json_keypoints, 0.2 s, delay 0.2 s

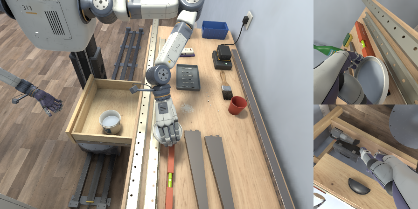R 184 -124 764, 32 89 32, 10 30 -95, 0, tips 64 95 80, 23 80 105, 5 84 111, -13 78 106, -32 69 91. L 438 503 973, 2 31 -95, -100 -4 -4, 96, tips 15 15 121, 21 -111 121, 4 -112 123, -12 -104 122, -28 -103 103. Base. Camera 821 453 1602, -63 0 -78, -5 100 4
{"right": {"points": [145.7, -230.7, 725.4, 182.6, -126.6, 773.3, 184.7, -120.6, 754.4], "thumb": [64.5, 95.5, 79.8], "index": [23.5, 80.2, 104.6], "middle": [4.8, 84.1, 110.7], "ring": [-12.8, 78.5, 106.0], "little": [-31.8, 68.6, 91.0]}, "left": {"points": [435.4, 466.4, 1087.4, 380.2, 501.2, 971.2, 496.1, 505.5, 975.3], "thumb": [15.4, 14.8, 120.8], "index": [21.2, -111.5, 121.2], "middle": [4.3, -111.7, 122.6], "ring": [-12.3, -104.3, 121.8], "little": [-27.9, -102.8, 103.1]}, "base": [0.0, 0.0, 0.000]}

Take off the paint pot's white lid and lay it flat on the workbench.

{"right": {"points": [145.7, -230.7, 725.6, 182.7, -126.6, 773.5, 184.8, -120.5, 754.5], "thumb": [63.9, 96.1, 79.3], "index": [23.5, 79.9, 104.3], "middle": [4.8, 83.7, 110.6], "ring": [-12.8, 78.0, 105.8], "little": [-31.7, 68.8, 91.4]}, "left": {"points": [456.0, 569.7, 1082.6, 396.3, 594.6, 966.1, 509.3, 619.1, 971.0], "thumb": [14.3, 9.5, 121.8], "index": [20.9, -105.0, 123.5], "middle": [4.7, -107.2, 123.6], "little": [-28.0, -103.0, 103.4]}}
